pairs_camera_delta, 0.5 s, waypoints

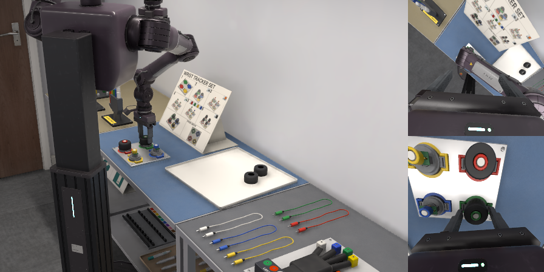R -261 10 2385, 0 92 39, -64 -30 71, 62. L -208 -407 2202, 0 92 38, 94 13 -31, 110. Base. Camera 971, 0 -92 -38

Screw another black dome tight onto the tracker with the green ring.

R: position x=+0 y=+0 z=+0 rotation rx=-0.1 ry=+0.4 rz=+0.2 grip=-18 | L: position x=+0 y=+0 z=+0 | base forward=+0 left=+0 turn_left=+0.0
